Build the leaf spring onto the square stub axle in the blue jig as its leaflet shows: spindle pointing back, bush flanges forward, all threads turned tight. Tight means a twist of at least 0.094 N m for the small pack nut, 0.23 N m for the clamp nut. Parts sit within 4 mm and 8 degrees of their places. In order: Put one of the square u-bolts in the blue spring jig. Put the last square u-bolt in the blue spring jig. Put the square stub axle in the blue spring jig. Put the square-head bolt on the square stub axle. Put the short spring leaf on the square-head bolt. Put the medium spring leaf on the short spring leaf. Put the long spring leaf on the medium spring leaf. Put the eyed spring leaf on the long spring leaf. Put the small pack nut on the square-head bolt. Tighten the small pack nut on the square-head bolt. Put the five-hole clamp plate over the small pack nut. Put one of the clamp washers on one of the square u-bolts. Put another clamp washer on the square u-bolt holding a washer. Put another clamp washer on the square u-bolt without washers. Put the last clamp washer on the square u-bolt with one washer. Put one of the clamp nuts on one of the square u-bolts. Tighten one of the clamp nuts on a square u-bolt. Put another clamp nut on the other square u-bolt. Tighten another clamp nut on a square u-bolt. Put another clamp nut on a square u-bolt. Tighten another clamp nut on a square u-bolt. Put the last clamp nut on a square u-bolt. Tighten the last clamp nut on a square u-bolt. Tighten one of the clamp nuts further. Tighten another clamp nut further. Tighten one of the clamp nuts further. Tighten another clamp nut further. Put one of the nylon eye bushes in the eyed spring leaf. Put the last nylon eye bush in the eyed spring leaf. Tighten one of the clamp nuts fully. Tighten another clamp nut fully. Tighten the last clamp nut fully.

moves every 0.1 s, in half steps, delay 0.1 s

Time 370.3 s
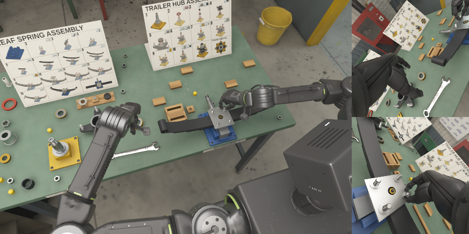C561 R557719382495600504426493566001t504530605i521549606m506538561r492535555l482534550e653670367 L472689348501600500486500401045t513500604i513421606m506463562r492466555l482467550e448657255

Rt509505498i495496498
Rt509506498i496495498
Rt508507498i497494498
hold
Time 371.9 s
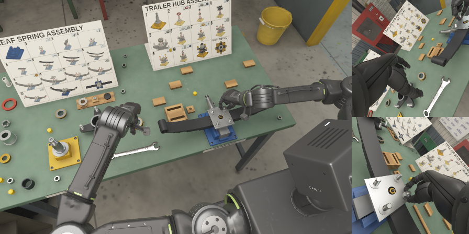C561 R557719382495600504426493566000t502532605i523548605m506538561r492535555l482534550e653671367 L472689348501600500486500401045t513500604i513421606m506463562r492466555l482467550e448657255

Rt507504499i496496498
Rt508504499i497496498
Rt508504498i496496498
Rt509505498i496496498
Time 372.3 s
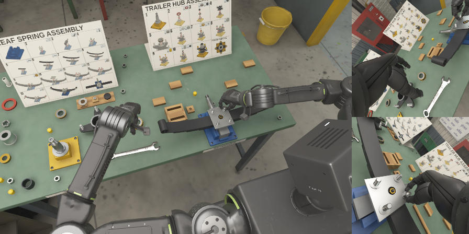C561 R557720382495600504426493566002t505529605i520550606m506538561r492535555l482534550e653671367 L472689348501600500486500401045t513500604i513421606m506463562r492466555l482467550e448657255

Ri495495498
Rt508507498
hold
Rt504500500i499501500
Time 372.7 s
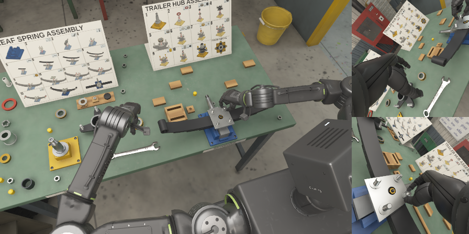C561 R557720382495600504426493566005t511527605i514552606m506538561r492535555l482534550e653671367 L472689348501600500486500401045t513500604i513421606m506463562r492466555l482467550e448657255

Rt503497500i499504500
Rt502496500i499505500
Rt498497500i501503500
Rt492499500i506501500
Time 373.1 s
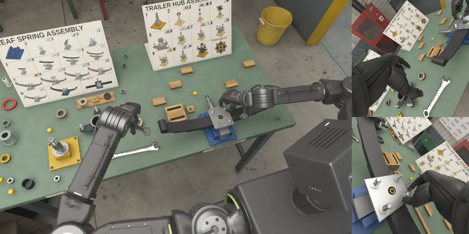C561 R557719382495600504426493566010t514524605i513556606m506538561r492535555l482534550e653671367 L472689348501600500486500401045t513500604i513421606m506463562r492466555l482467550e448657255

Rt488503500i511497500
Rt488506500i511495500
Rt494507500i506494500
Rt501508499i500493499
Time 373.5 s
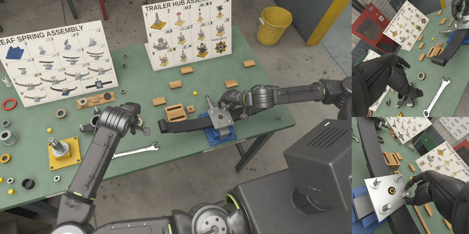C561 R557719382495600504426493566006t501526605i524553606m506538561r492535555l482534550e653671367 L472689348501600500486500401045t513500604i513421606m506463562r492466555l482467550e448657255

Rt506509499i496491498
Rt507508499i495492498
Rt507504500i497495499
Ri497496499
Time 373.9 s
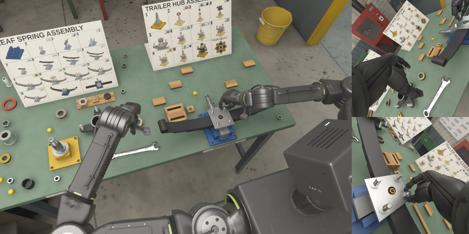C561 R557720382495600504426493566000t502532605i522548606m506538561r492535555l482534550e653671367 L472689348501600500486500401045t513500604i513421606m506463562r492466555l482467550e448657255

Rt508504499i497496498
Rt508504498i495496498
Rt509505498i495496498
Rt509505498i495495498
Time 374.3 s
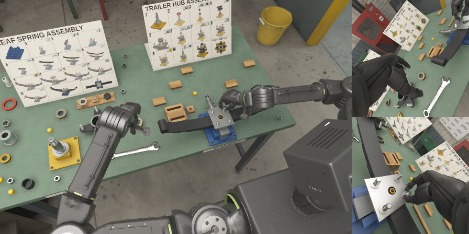C561 R557720382495600504426493566002t505529605i519551606m506538561r492535555l482534550e653671367 L472689348501600500486500401045t513500604i513421606m506463562r492466555l482467550e448657255

Rt508506498i496494498
Rt507507498
Rt506508498
Rt503498500i499503500
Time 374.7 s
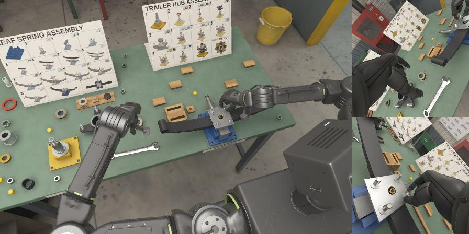C561 R557720382495600504426493566005t512527605i513552606m506538561r492535555l482534550e653671367 L472689348501600500486500401045t513500604i513421606m506463562r492466555l482467550e448657255

Rt502496500i499505500
Rt500496500i500505500
Rt494498500i504503500
Rt489502500i509499500
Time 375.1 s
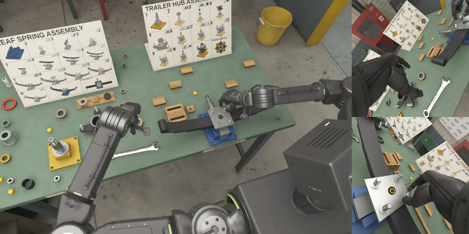C561 R557719382495600504426493566011t513523605i513557606m506538561r492535555l482534550e653671367 L472689348501600500486500401045t513500604i513421606m506463562r492466555l482467550e448657255

Rt487505500i511495500
Rt492507500i509494500
Rt498507499i503493499
Rt504509499i497492499
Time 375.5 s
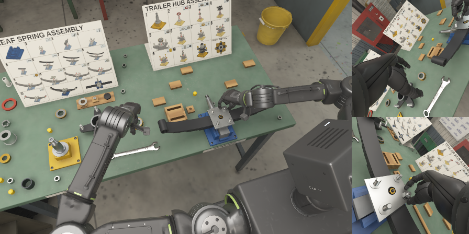C561 R557719382495600504426493566004t500528605i525552606m506538561r492535555l482534550e653671367 L472689348501600500486500401045t513500604i513421606m506463562r492466555l482467550e448657255

Rt507508499i495491498
Rt507505500i496495499
hold
Rt508504499i497496498
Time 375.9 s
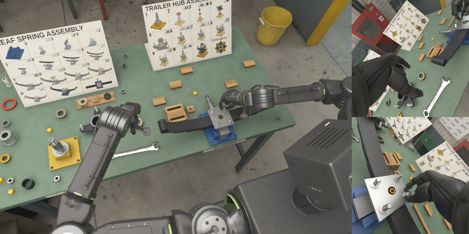C561 R557719382495600504426493566000t503531605i522548606m506538561r492535555l482534550e653671367 L472689348501600500486500401045t513500604i513421606m506463562r492466555l482467550e448657255

Ri496496498
Rt509504498i496496498
Rt509505498i495495498
Rt509506498i496495498
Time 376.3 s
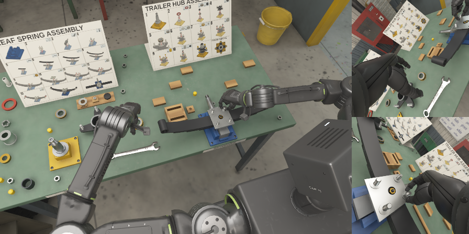C561 R557720382495600504426493566003t506528605i518551606m506538561r492535555l482534550e653671367 L472689348501600500486500401045t513500604i513421606m506463562r492466555l482467550e448657255

Ri496494498
Rt506508498
Rt503499500i498501500
Rt502496500i499504500
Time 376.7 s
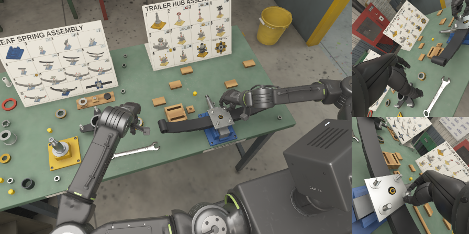C561 R557720382495600504426493566005t512527605i513552606m506538561r492535555l482534550e653671367 L472689348501600500486500401045t513500604i513421606m506463562r492466555l482467550e448657255

Ri499505500
Rt497497500i502503500
Rt492500500i508500500
Rt488504500i512496500
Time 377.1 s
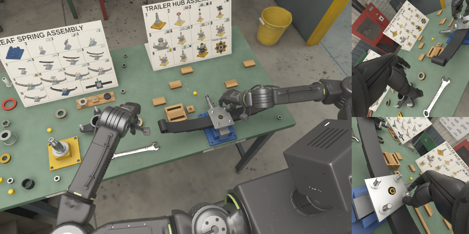C561 R557719382495600504426493566011t512523605i513557606m506538561r492535555l482534550e653671367 L472689348501600500486500401045t513500604i513421606m506463562r492466555l482467550e448657255

Rt489506500i511495500
Rt495507499i505494499
Rt502508499i499493499
Rt506509499i495491498
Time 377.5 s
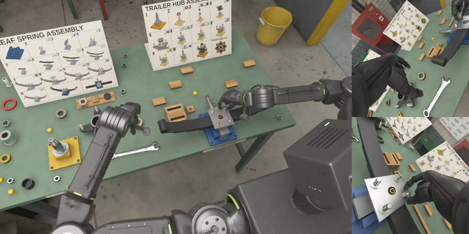C561 R557719382495600504426493566002t501529605i525551606m506538561r492535555l482534550e653671367 L472689348501600500486500401045t513500604i513421606m506463562r492466555l482467550e448657255

Rt507506500
R501500498t507504500i497496499
Ri497496498
Rt507504499i496496499
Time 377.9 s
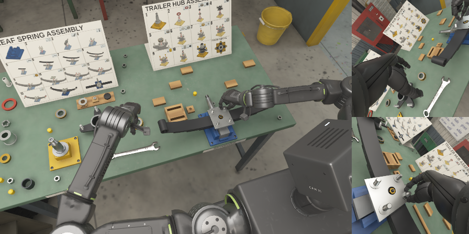C561 R557720382495600504426493566000t503531605i522548606m506538561r492535555l482534550e653671367 L472689348501600500486500401045t513500604i513421606m506463562r492466555l482467550e448657255

Rt508504498i495496498
Rt509505498i495496498
Rt509506498i495495498
Rt509507498
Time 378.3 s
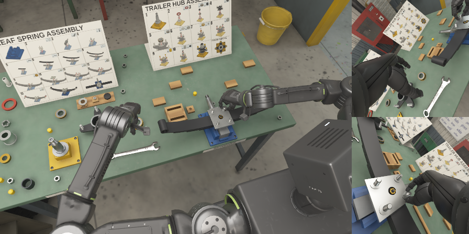C561 R557720382495600504426493566004t507528605i517551606m506538561r492535555l482534550e652671367 L472689348501600500486500401045t513500604i513421606m506463562r492466555l482467550e448657255

hold
Rt505500500i499501500
Rt503498500i499503500
Rt503496500i499505500
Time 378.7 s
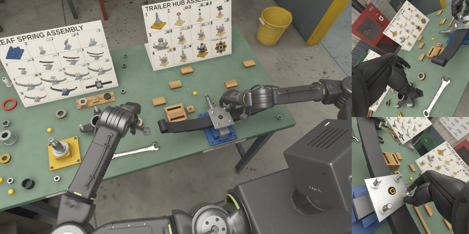C561 R557720382495600504426493566006t512526605i513553606m506538561r492535555l482534550e652671367 L472689348501600500486500401045t513500604i513421606m506463562r492466555l482467550e448657255

Rt499497500i500504500
Rt494498500i506502500
Rt488502500i510498500
Rt488505500i512495500
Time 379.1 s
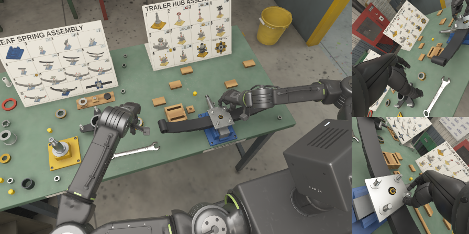C561 R557720382495600504426493566011t510523605i516557606m506538561r492535555l482534550e652671367 L472689348501600500486500401045t513500604i513421606m506463562r492466555l482467550e448657255

Rt492507499i507493499
Rt499508499i501493499
Rt505509499i496491498
Rt507508499i495492498
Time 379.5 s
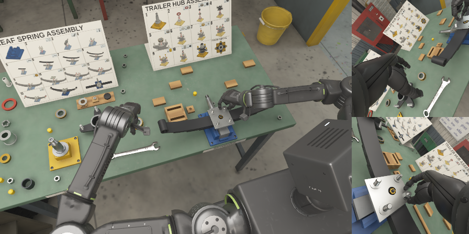C561 R557720382495600504426493566001t501530604i524549605m506538561r492535555l482534550e652671367 L472689348501600500486500401045t513500604i513421606m506463562r492466555l482467550e448657255

Rt507505500i496495499
Rt507504500i497496499
Rt508504500i497496499
Rt508504499i496496498
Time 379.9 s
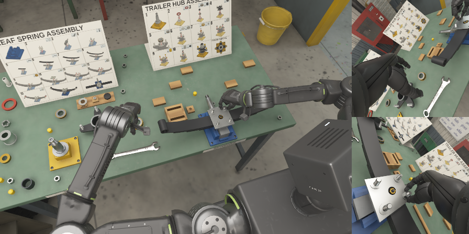C561 R557720382495600504426493566000t503530605i521549606m506538561r492535555l482534550e652671367 L472689348501600500486500401045t513500604i513421606m506463562r492466555l482467550e448657255

Rt509505498i496496498
Rt509505498i495495498
Rt509506498i496495498
Rt508507498i497494498
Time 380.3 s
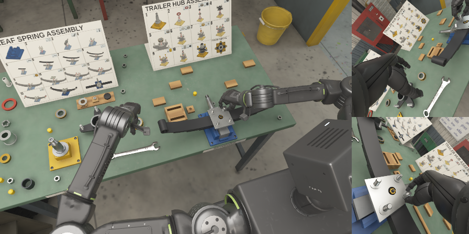C561 R557720382495600504426493566004t508527605i516551606m506538561r492535555l482534550e652671367 L472689348501600500486500401045t513500604i513421606m506463562r492466555l482467550e448657255

hold
Rt503499500i499502500
Rt502496500i499505500
hold
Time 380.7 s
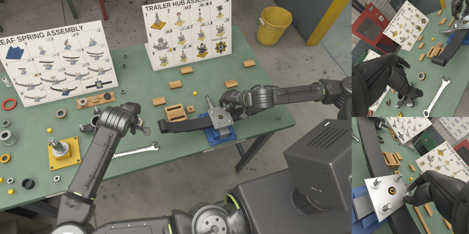C561 R557720382495600504426493566007t512526605i513553606m506538561r492535555l482534550e652671367 L472689348501600500486500401045t513500604i513421606m506463562r492466555l482467550e448657255

Rt496497500i503503500
Rt490501500i508499500
Rt487504500i511496500
Rt490507500i509494500
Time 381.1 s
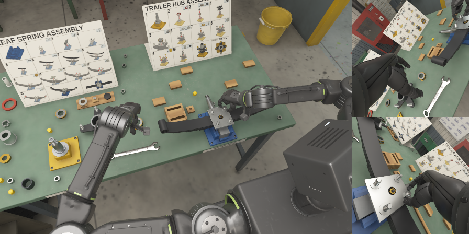C561 R557720382495600504426493566011t507523605i518556606m506538561r492535555l482534550e652671367 L472689348501600500486500401045t513500604i513421606m506463562r492466555l482467550e448657255

R503500499t497507499i504494499
Rt503509499i498492499
Rt507509499i496491498
Rt507505500i496494499
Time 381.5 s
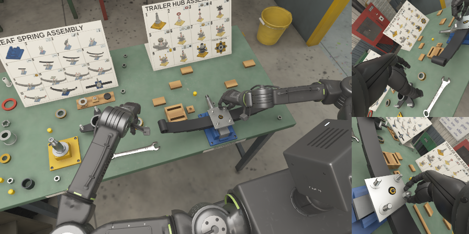C561 R557720382495600504426493566000t501531605i523549605m506538561r492535555l482534550e652671367 L472689348501600500486500401045t513500604i513421606m506463562r492466555l482467550e448657255

Rt507504500
Rt507504499i496496498
Rt508504499i496496498
Rt508505498i495496498
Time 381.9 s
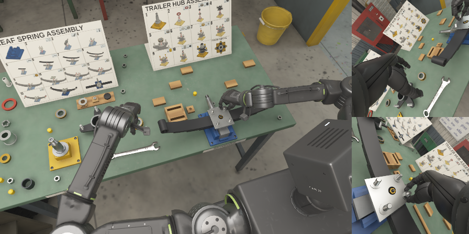C561 R557720382495600504426493566001t504530605i521549606m506538561r492535555l482534550e653671367 L472689348501600500486500401045t513500604i513421606m506463562r492466555l482467550e448657255

Rt509505498
Rt509506498i496495498
Rt509507498i497494498
hold
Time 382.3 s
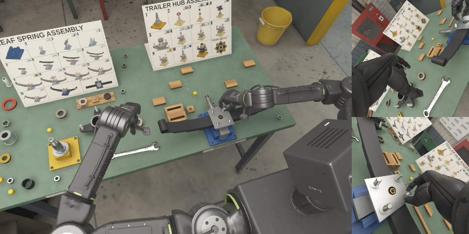C561 R557720382495600504426493566004t508528605i516552606m506538561r492535555l482534550e652671367 L472689348501600500486500401045t513500604i513421606m506463562r492466555l482467550e448657255

Rt505500500i498501500
Rt504497500i498504500
Rt503496500i498505500
Rt499497500i501503500
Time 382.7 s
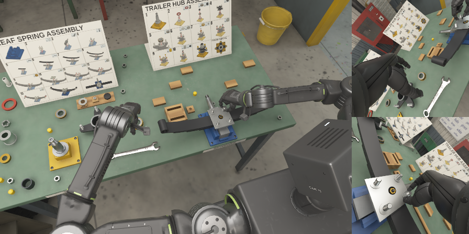C561 R557720382495600504426493566008t513525605i513555606m506538561r492535555l482534550e653671367 L472689348501600500486500401045t513500604i513421606m506463562r492466555l482467550e448657255

Rt493499500i507501500
Rt488503500i511497500
Rt488506500i511495500
Rt493507499i506494499
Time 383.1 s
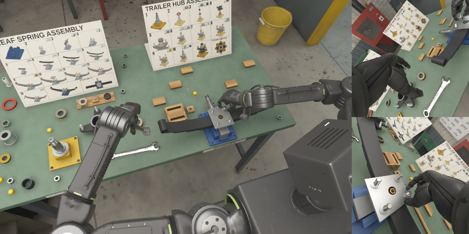C561 R557720382495600504426493566010t507524605i519556606m506538561r492535555l482534550e652671367 L472689348501600500486500401045t513500604i513421606m506463562r492466555l482467550e448657255

Rt500508499i500493499
Rt506509499i496491498
Rt507508499i495492498
Rt507505500i496495499
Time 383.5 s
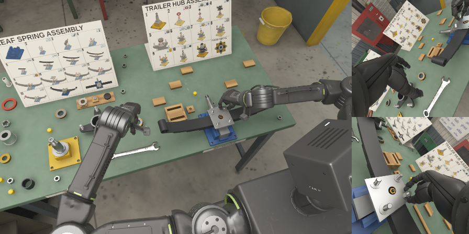C561 R557720382495600504426493566000t501531604i523549605m506538561r492535555l482534550e652671367 L472689348501600500486500401045t513500604i513421606m506463562r492466555l482467550e448657255

Rt508504500
Rt509504499i497496498
Rt509505499i496495498
Rt510505499i495495498
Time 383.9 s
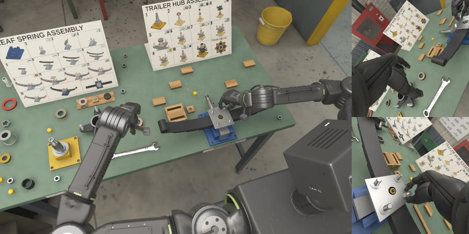C561 R557720382495600504426493566002t503529605i521550606m506538561r492535555l482534550e652671367 L472689348501600500486500401045t513500604i513421606m506463562r492466555l482467550e448657255

Rt510506498i494495498
Rt511507498
hold
Rt509507498
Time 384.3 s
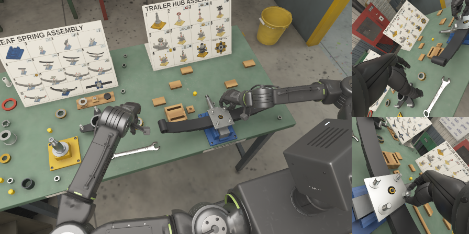C561 R557720383495600504426493567004t506528604i514552606m506538561r492535555l482534550e653671367 L472689349500600500486500401045t513500604i513421606m506463562r492466555l482467550e448657255

Rt507497500i499503500
Rt507495500i498505500
Rt503496500i499504500
Rt495498500i504502500
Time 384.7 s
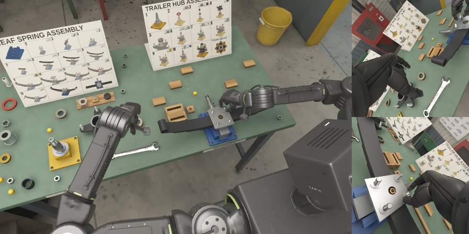C561 R557720382495600504426493566009t513525604i513555606m506538561r492535555l482534550e653671367 L472689348501600500486500401045t513500604i513421606m506463562r492466555l482467550e448657254

Rt490501500i510499500
Rt487505500i512495500
Rt491506500i508494500
Rt497507500i502493499
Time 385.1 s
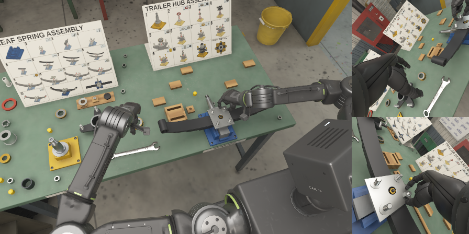C561 R557720382495600504426493566007t502526605i523554606m506538561r492535555l482534550e652671367 L472689348501600500486500401045t513500604i513421606m506463562r492466555l482467550e448657255

Rt504508500i497492499
Rt507509499i495492498
Rt507505500i496495499
Rt507504500
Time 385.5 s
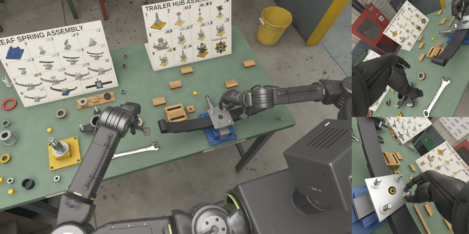C561 R557720382495600504426493566000t502531605i522548606m506538561r492535555l482534550e652671367 L472689348501600500486500401045t513500604i513421606m506463562r492466555l482467550e448657255

Rt508504499i497496498
Ri497496498
Rt509504498i496497498
Rt510505498i495496498
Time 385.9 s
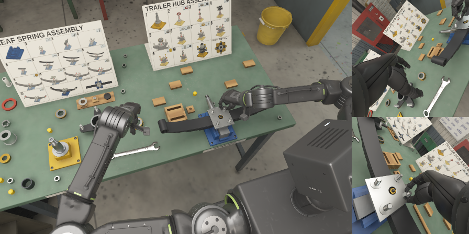C561 R557720382495600504426493566001t503530604i520549606m506538561r492535555l482534550e652671367 L472689348501600500486500401045t513500604i513421606m506463562r492466555l482467550e448657255

Rt511505498i495496498
hold
Rt510507499
Rt507506499i499495499
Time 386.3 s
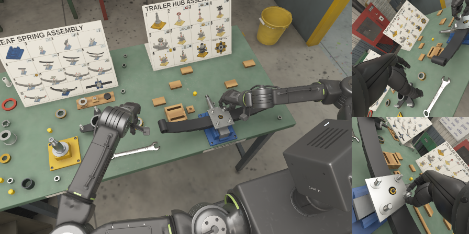C561 R557720382495600504425493566004t507527604i515552605m506538561r492535555l482534550e652671367 L472689348501600500486500401045t513500604i513421606m506463562r492466555l482467550e448657255

Rt507501500i498500500
Rt507496500i498505500
Rt507496500
Ri499503500
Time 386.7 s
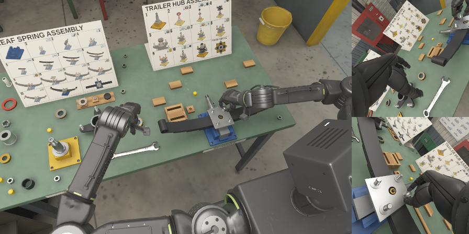C561 R557720382495600504425493566008t510525605i513554606m506538561r492535555l482534550e652671367 L472689348501600500486500401045t513500604i513421606m506463562r492466555l482467550e448657255

Rt500498500
Ri500501500
Rt499500500
hold
Rt499499500m500499501r500499500
Rl500499500
R503494499t499496500i500502500
R503474499500502500500t500497500
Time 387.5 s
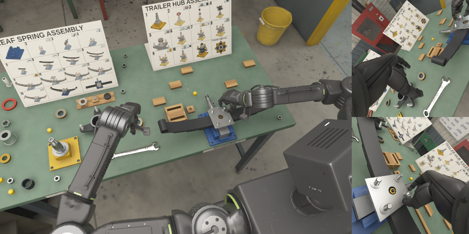C561 R557720382495600504426493566012t513522604i512557606m506537562r492535555l482533550e652671367 L472689348501600500486500401045t513500604i513421606m506463562r492466555l482467550e448657255

R506446500500504500500
R519418500500512500500
R538402499500520500500
R570410503499526497500
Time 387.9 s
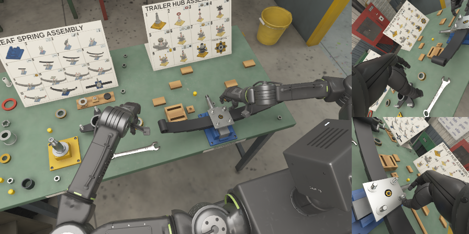C561 R558712382495600504428493569016t512519604i513559606m506537562r492534555l482533550e653667367 L472689348501600500486500401045t513500604i513421606m506463562r492466555l482467550e448657255

R599432504499528497500
R620460506496530499500e593474450
R630482505496530499500e602484436
R636494507497530497500e602490423
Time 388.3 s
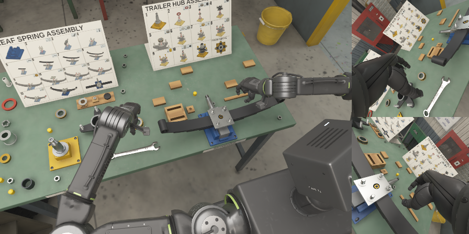C561 R570700383496600505438494578016t513519604i513559606m506537562r492534555l482533550e665661361 L472689348501600500486500401045t513500604i513421606m506463562r492466555l482467550e448657255

R636498507497530497500
R636498507497530497500
R634502507497530497500
R635514505497528497500
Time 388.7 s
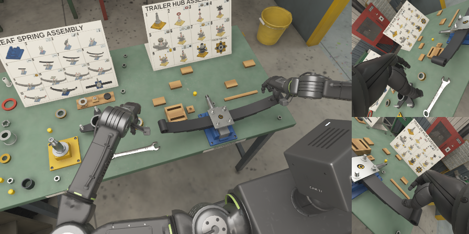C561 R596698384497600503455496589016t513519604i513559606m506537562r492534555l482533550e683660347 L472689348501600500486500401045t513500604i513421606m506463562r492466555l482467550e448657255

R628530505497530497500
R608560505499530497500
R580588504499530497500
R547612502499528497500
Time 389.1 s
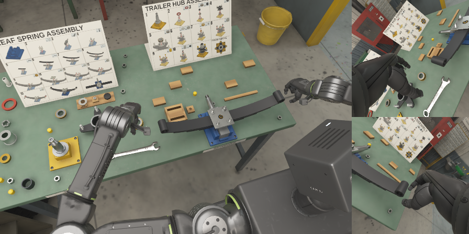C561 R618703385498600502472498596016t513519604i513559606m506537562r492534555l482533550e694660329 L472689348501600500486500401045t513500604i513421606m506463562r492466555l482467550e448657255

R523624499497528497500
R507620498498526499500
R501608496498524499500
R501584496500518500500
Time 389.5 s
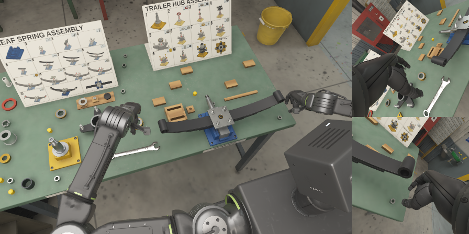C561 R624724386500600500489500599016t513519604i513559606m506537562r492534555l482533550e694663329 L472689348500600500486500401045t513500604i513421606m506463562r492466555l482467550e448657255

R501558496
R501534498501506498500
R499518497
hold
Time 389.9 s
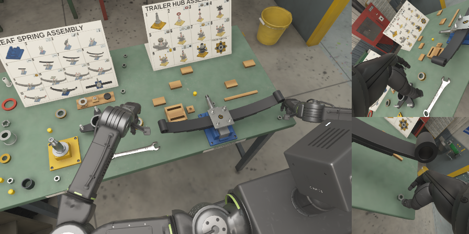C561 R625736386500600500497500600016t513519604i513559606m506537562r492534555l482533550e691667333 L472689348500600500486500401045t513500604i513421606m506463562r492466555l482467550e448657255

R501502498500500500500
hold
hold
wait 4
R498514499500502500500
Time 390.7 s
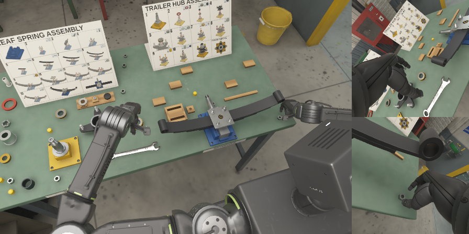C561 R624737386500600500497500600016t513519604i513559606m506537562r492534555l482533550e691668334 L472689348500600500486500401045t513500604i513421606m506463562r492466555l482467550e448657255

R500528500500504500500
R501534498500506500500e488508517
R501530498501506503500
R501518498
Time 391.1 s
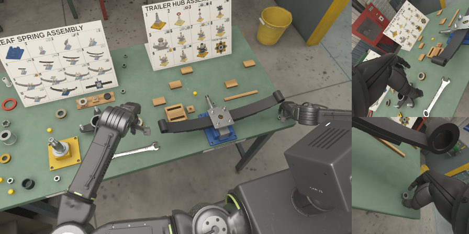C561 R624742386500600500500500600016t513519604i513559606m506537562r492534555l482533550e690669336 L472689348500600500486500401045t513500604i513421606m506463562r492466555l482467550e448657255

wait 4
R501500498
hold
R501502498
Rt500503500i500496500
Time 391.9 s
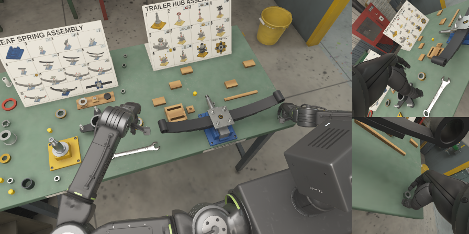C561 R624744386499600500501500600016t513519604i513559606m506537562r492534555l482533550e689669336 L472689348500600500486500401045t513500604i513421606m506463562r492466555l482467550e448657255

Rt500505500i500494500
Rt500505500i500494500
Rt500505500i501493500
Rt500504500i501493500
